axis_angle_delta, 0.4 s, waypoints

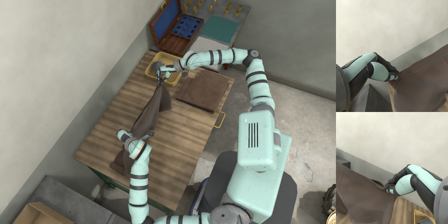R 582 -251 1162, 22 53 -82, 96 5 29, 0, tips 9 32 104, 18 38 104, 2 42 107. L 580 75 1160, 26 -37 -89, -96 0 -28, 0, tips 11 -34 105, 19 -41 105, 4 -43 106. Base. Camera 162 379 2148, 26 -43 -86, -89 -45 -5

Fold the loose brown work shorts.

right position: -0.9 0.0 -0.9; rotation: 0.16 0.99 0.03 1.6; thumb: 0.9 3.3 -1.8; index: -0.3 -2.0 -1.2; middle: 0.2 -1.5 -0.8
left position: -0.9 0.0 -0.8; rotation: -0.31 0.94 -0.11 1.6; thumb: 0.7 -3.7 -2.0; index: -0.5 2.3 -1.4; middle: 0.1 1.4 -0.8
base: 0.0 0.0 0.0
